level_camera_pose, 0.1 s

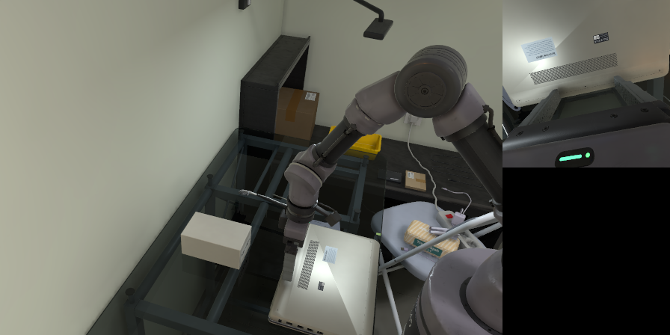R 148 775 729, 0 100 0, -30 0 -95, 110. Camera 818, 3 57 82, 100 -6 0
R537694432500600500470500405110

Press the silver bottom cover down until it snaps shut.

hold
